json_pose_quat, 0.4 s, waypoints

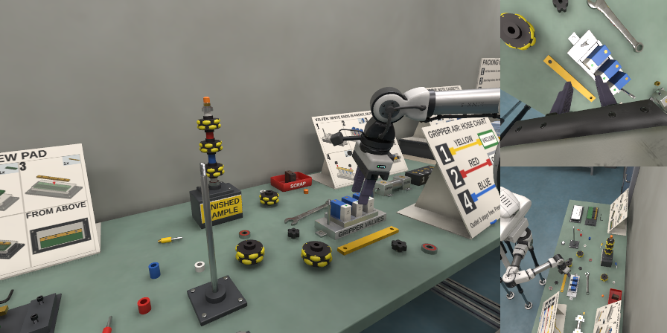R 627 -53 974, 24 6 -97, 93 -30 21, 42. Base. Camera 82 354 1238, 93 -22 -28, -25 -97 -5
{"arm": {"position": [0.627, -0.053, 0.974], "rotation": [0.048, 0.797, 0.592, 0.113], "gripper": 0.042}, "base": [0.000, 0.000, 0.000]}

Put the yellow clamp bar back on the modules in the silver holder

{"arm": {"position": [0.596, -0.040, 0.950], "rotation": [0.006, 0.636, 0.771, 0.008]}}
